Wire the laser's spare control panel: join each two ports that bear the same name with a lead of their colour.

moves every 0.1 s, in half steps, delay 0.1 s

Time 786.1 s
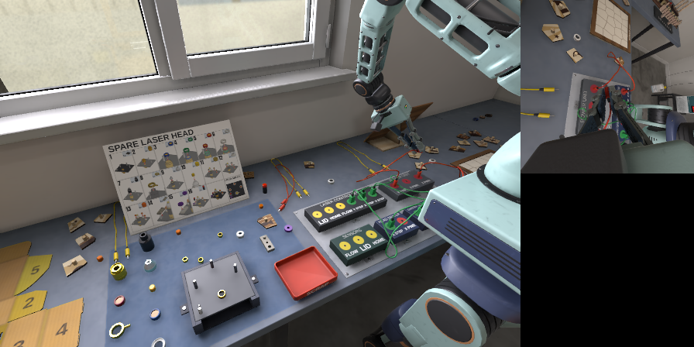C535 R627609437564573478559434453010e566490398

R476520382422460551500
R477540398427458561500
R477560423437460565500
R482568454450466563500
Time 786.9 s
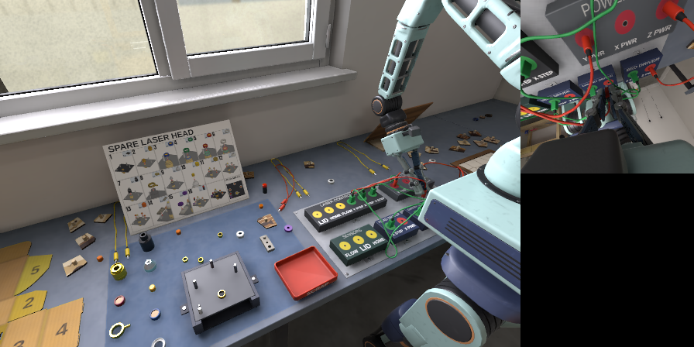C535 R619626407530574439592495539010e596492418

R507510490
R519506482
R528502473
R524500478
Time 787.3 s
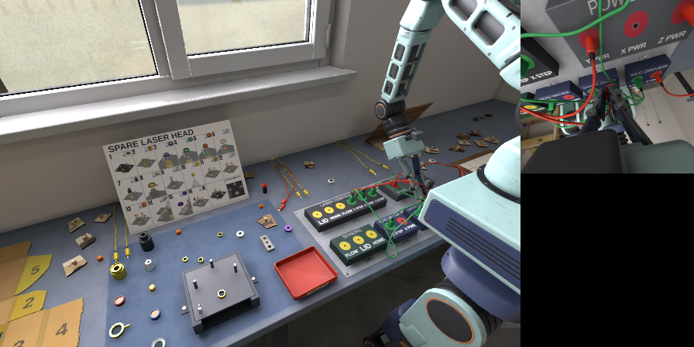C535 R621629405527574439591500541010e598494420

R516500485
R507500490
R502500497
hold
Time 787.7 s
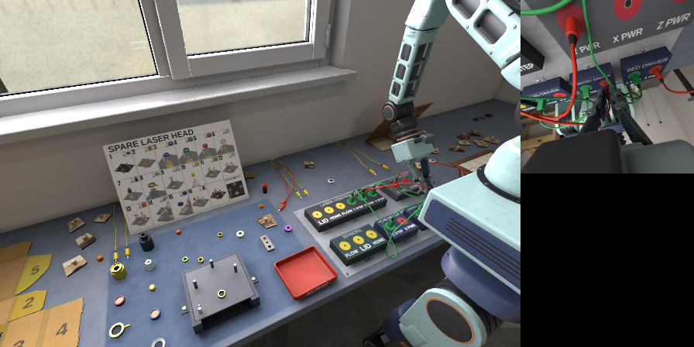C535 R624629401527574439591500541010e600493420

R500502500
R500502500
hold
hold
hold
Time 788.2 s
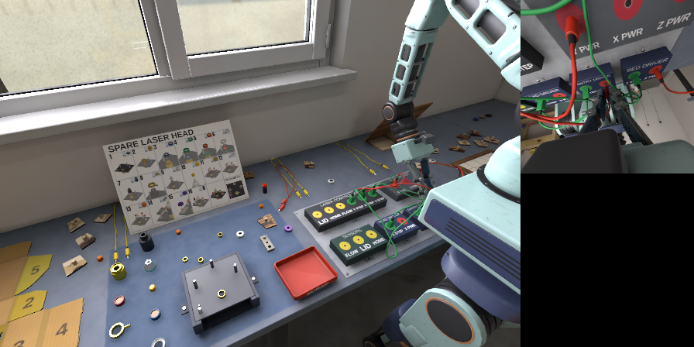C535 R624629401527574439591500541010e600493420

hold
R497500500
R496502499
R498506499
R500510500
R500510500
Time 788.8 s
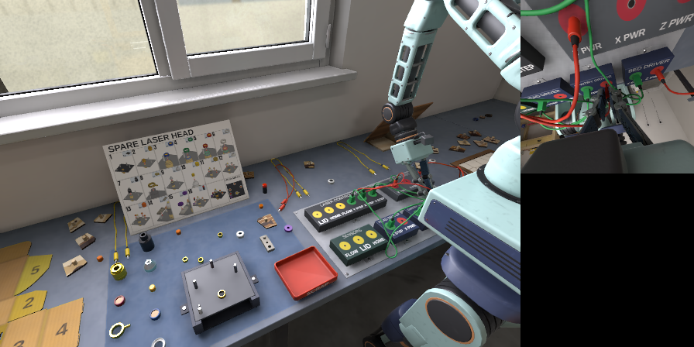C535 R624630401527574439591500541010e599493420

R500508500
R500500500
hold
hold
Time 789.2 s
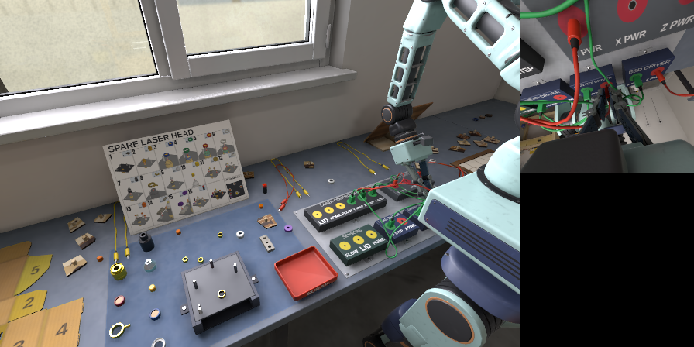C535 R624630401527574439591500541010e599494421

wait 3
R500504500
R500508500
hold
R500508500
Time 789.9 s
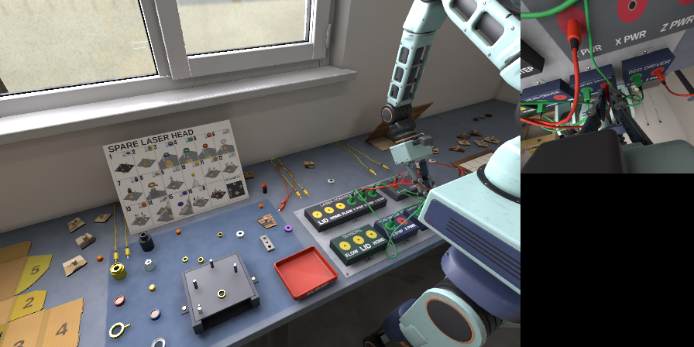C535 R624630401528574438591500541010e599494421

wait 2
R500502500
R500496500
R498494499
R497496498
